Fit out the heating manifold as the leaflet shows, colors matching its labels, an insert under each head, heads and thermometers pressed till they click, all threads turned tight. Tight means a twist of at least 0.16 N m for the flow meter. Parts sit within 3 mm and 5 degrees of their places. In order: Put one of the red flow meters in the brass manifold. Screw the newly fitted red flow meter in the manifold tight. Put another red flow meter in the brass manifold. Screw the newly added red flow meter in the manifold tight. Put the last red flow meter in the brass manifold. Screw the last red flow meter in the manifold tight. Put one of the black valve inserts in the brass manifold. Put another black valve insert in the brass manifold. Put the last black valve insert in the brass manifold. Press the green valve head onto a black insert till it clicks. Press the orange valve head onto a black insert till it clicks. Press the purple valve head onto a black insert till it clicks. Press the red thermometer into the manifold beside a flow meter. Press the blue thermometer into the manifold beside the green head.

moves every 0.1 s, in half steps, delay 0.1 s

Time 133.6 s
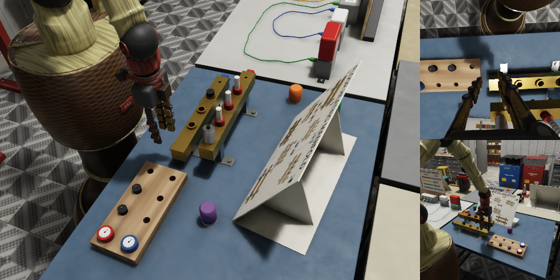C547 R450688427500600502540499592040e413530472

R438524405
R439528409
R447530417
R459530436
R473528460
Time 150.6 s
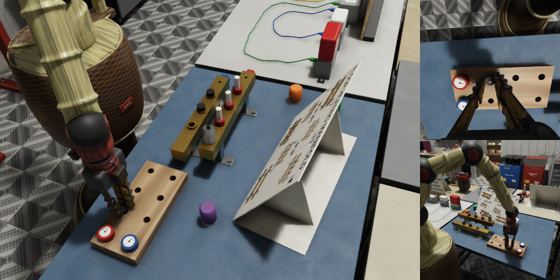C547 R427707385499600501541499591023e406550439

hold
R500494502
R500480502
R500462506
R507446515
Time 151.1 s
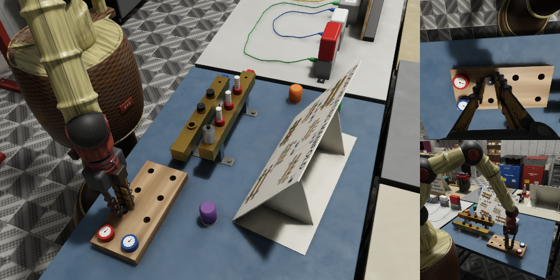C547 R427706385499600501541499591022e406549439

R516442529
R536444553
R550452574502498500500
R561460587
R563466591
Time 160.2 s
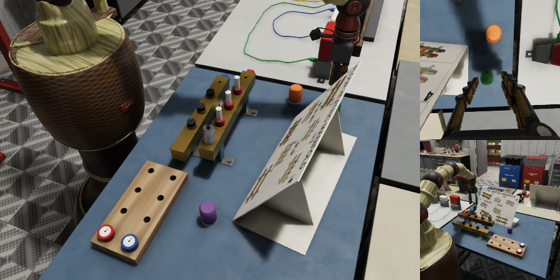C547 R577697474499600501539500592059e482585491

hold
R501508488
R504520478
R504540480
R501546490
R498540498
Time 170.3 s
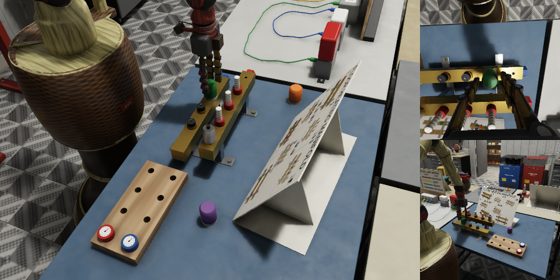C547 R484687480499600500539500592054e428531496

R535442517
R562456527
R586480533
R600498534
R604508531502498500500
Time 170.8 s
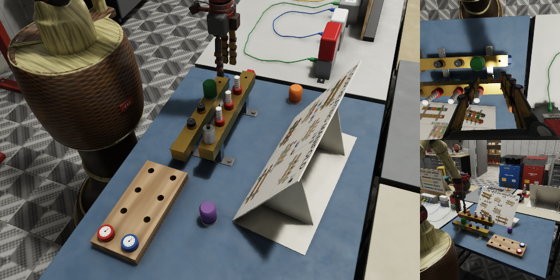C547 R498677486499600500539500592054e429528499

R602512526
R603514520
R603516514
R603520510
R604524504
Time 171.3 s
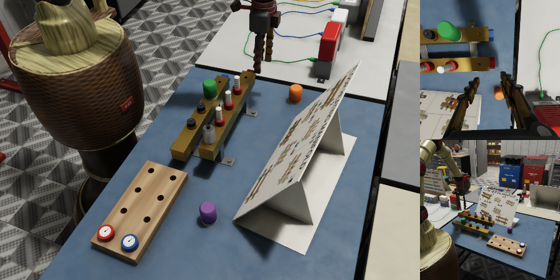C547 R526681492498600501538500592054e448540501

R598532500
R589538495
R567542493
R543540495
R520534498
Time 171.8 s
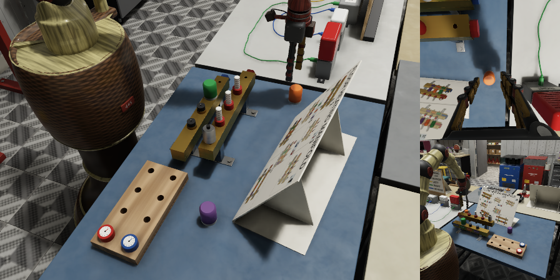C547 R549692491498600501539500592054e465556500

R506524498
R500512498
R496504498
hold
R496498500
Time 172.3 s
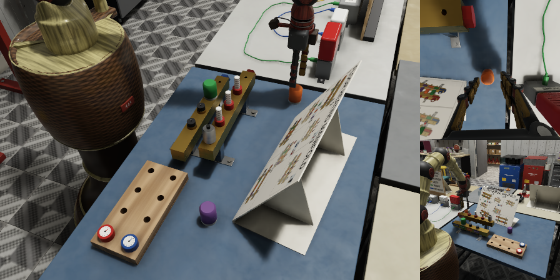C547 R551697491499600501538500592054e468562500

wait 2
R501508490500500500506
R503522482
R501538484
R501544492
R496538498
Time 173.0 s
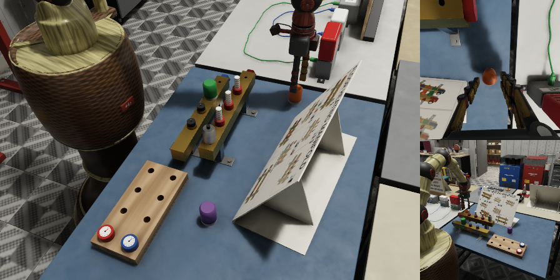C547 R551701489499600501539500592054e470565499

R496524500
hold
R498500500
hold
hold
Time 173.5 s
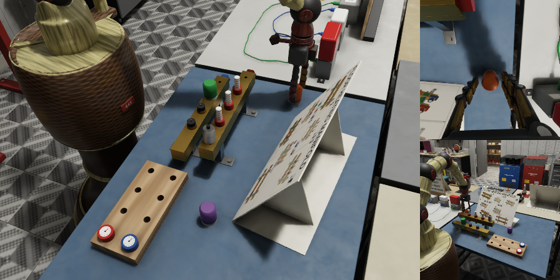C547 R551708489499600501538500592060e472569498

hold
hold
R496496498500500498460
R496496498500500498460
R496496500500500500460
hold
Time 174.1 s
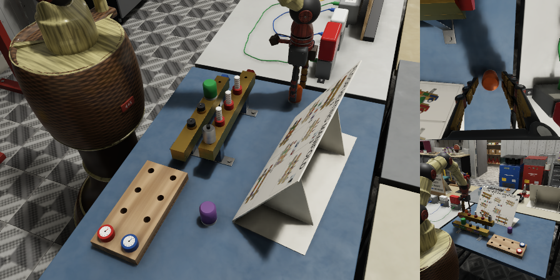C547 R551708489500600501539499592060e472569498

R498496500
R498496500500500500460
R498496500500500500460
R496496500500500500460
hold
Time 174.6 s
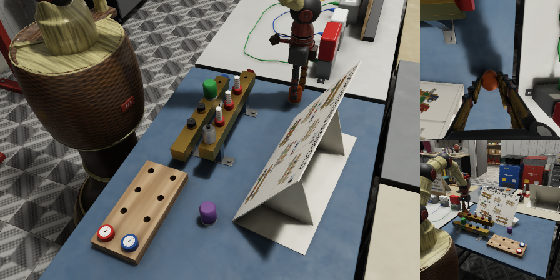C547 R551708489499600501538500592040e472569498

hold
R498492500
R496478500
R494458500
R480428502
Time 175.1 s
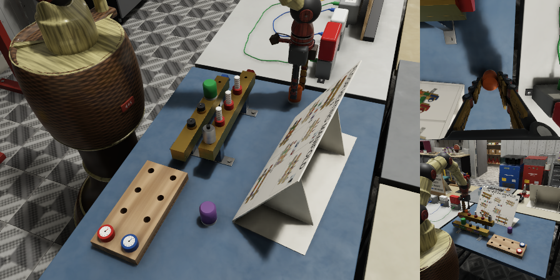C547 R551707489499600501538500592039e472568498

R461408505
R441400507
R421410510
R405426506
R396436500
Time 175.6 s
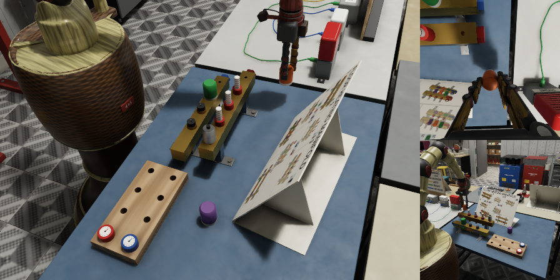C547 R541687490500600500538500592039e459550500

R390446491
R387454485
R388460477
R386466469
R389470457
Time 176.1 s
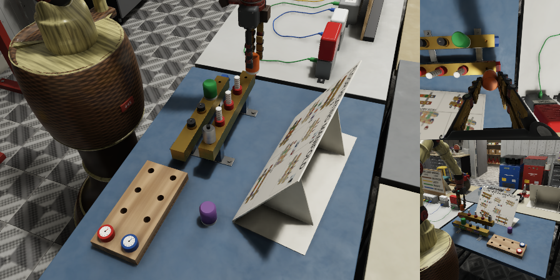C547 R514674488500600501538499592039e437532500

R392478449
R397484439
R401494432
R411510431498500502500
R425528436
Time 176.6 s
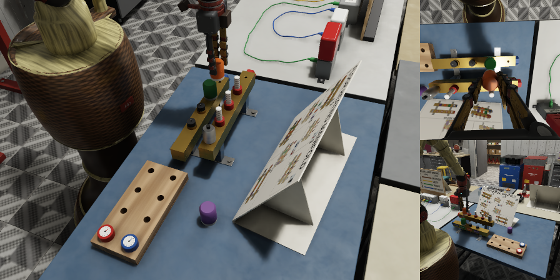C547 R488669474500600501538499592039e419524496

R450542452
R468548471
R485540487
R494526496
R496512500
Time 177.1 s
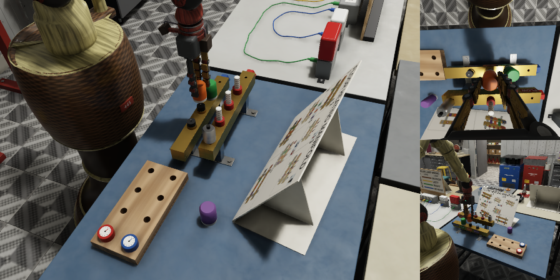C547 R476679464499600501538500592039e419526491

hold
R496498498
hold
hold
hold
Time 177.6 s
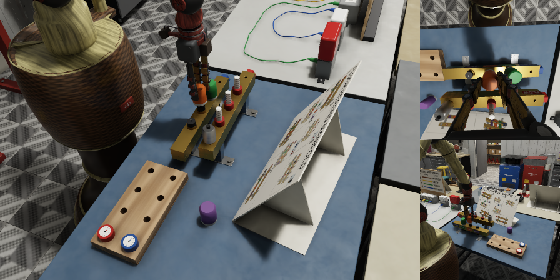C547 R476681464499600500538500592039e420527490

hold
R498506500
R498516500
R498526500
R498528500
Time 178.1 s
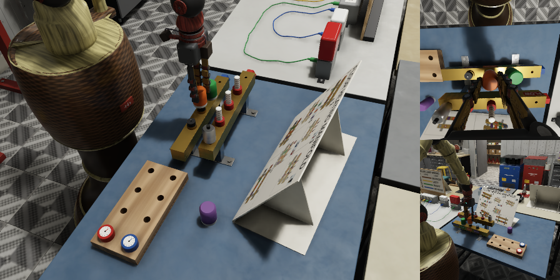C547 R476684464499600500538500592039e422528489

R496528500
R496524500
R498520500
R498518500
R496518500
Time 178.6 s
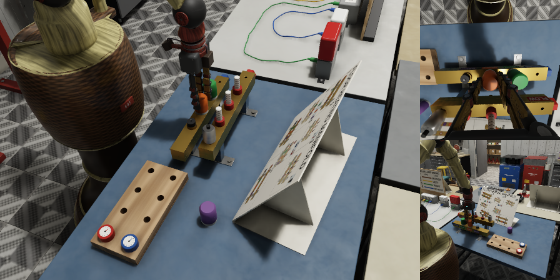C547 R477690464499600501539500592039e426532487

R496522500
R496524500
R496522500
R496514500
R496504500
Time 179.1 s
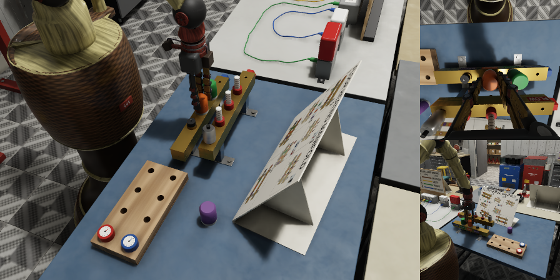C547 R477690464499600501539500592039e427533487

R496502500
hold
hold
R496498500
R496494500
hold
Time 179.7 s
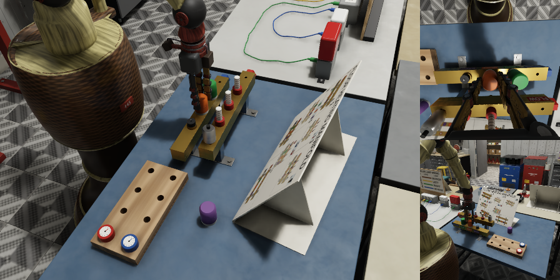C547 R477690464499600501539500592039e427532487

hold
R496494500500500500514
hold
hold
hold
hold
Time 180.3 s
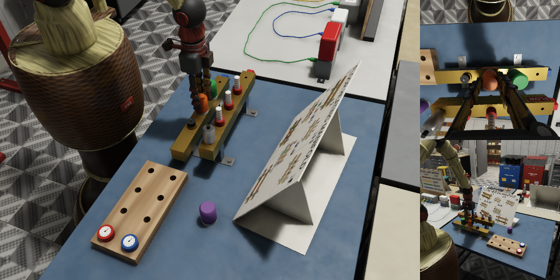C547 R477690464499600501539500592040e426532487

hold
hold
hold
R498490498
R498474500
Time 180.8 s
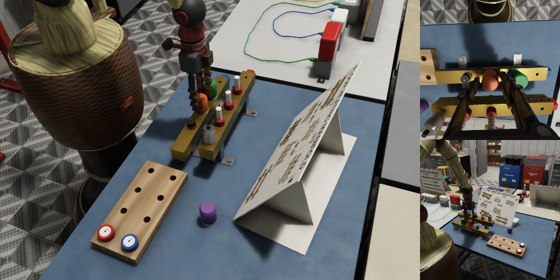C547 R476690464499600501539500592053e426532487

R496452494
R497430482
R497424458
R502432432
R501448410
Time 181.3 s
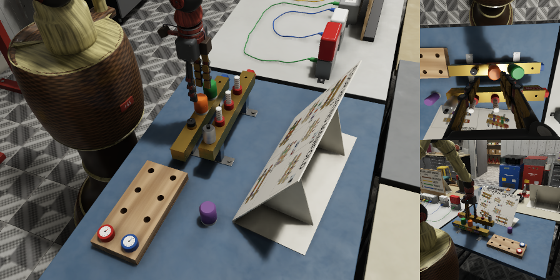C547 R476676458500600501538500592053e419526489

R504462396
R503474390
R501484388
R501492388
R501496388
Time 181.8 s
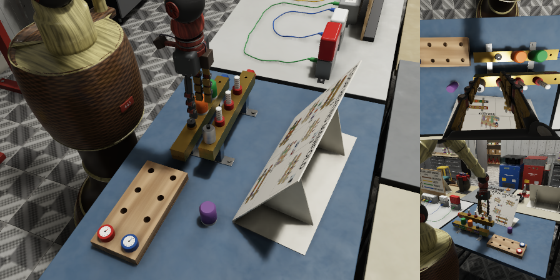C547 R478669432499600502539499592053e418527479

R503502388
R503506388
R503516390
R503526392
R502538398496502500500
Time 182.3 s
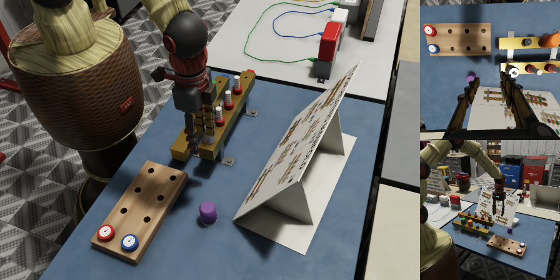C547 R479671403499600502539498592053e423534463

R501552408
R502566426
R503574444
R501572466
R501562484
